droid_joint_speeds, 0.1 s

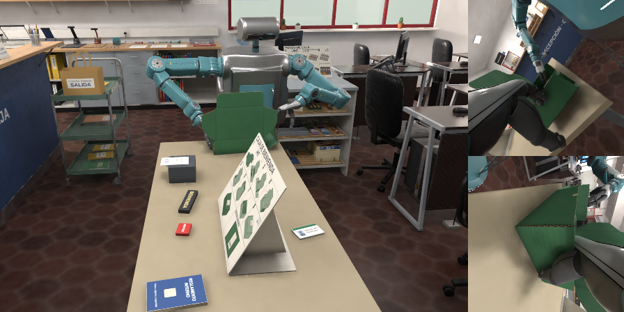R joints -42 104 6 132 -30 -17 47, 418 -287 19, 64 -12 -76, 15 99 -3, 4, tips 13 44 124, 21 61 123, 4 64 124. L joints 44 49 -44 133 74 -59 -33, 387 80 98, 24 -23 -94, 4 97 -23, 76, tips 15 -1 124, 21 -92 125, 4 -92 126. Torso joints 230. Base. Camera 2173 -489 715, -91 16 -39, 18 98 0

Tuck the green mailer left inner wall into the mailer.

[0.00, -0.01, 0.00, 0.00, 0.00, 0.01, 0.00, 1.00, 0.000, 0.000, 0.000, 0.000, 0.000, 0.000, 0.000, 0.000, 0.000, 0.02, -0.33, -0.14, -0.10, -0.23, 0.03, 0.12, 0.21, 0.000, 0.000, 0.000, 0.000, 0.000, 0.000, 0.000, 0.000, 0.000, 0.000, 0.000, 0.000, 0.00]
